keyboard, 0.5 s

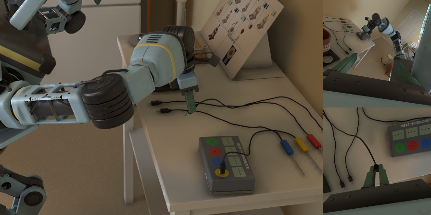R 103 754 1244, 23 97 2, 15 -1 -99, 12. L -229 555 1549, 45 31 -84, -75 -38 -54, 110. Camera 864, 1 52 85, 100 -3 0

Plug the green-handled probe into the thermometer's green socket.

R> d24 r6 s39 i3 e1 l20 x12
